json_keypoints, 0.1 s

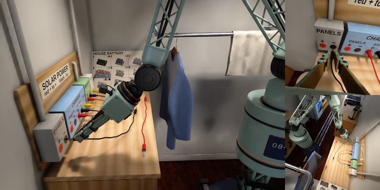R 448 -793 120, 22 -71 -67, -96 -29 0, 14. Base. Camera 935 -405 541, -87 -26 -41, -28 96 -2
{"arm": {"points": [421.8, -707.8, 200.0, 464.4, -788.2, 120.0, 431.7, -798.3, 120.0]}, "base": [0.0, 0.0, 0.000]}

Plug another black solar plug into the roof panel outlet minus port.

{"arm": {"points": [424.0, -716.9, 199.0, 460.1, -800.0, 119.7, 441.0, -805.9, 119.7]}, "base": [0.1, 0.1, 0.000]}
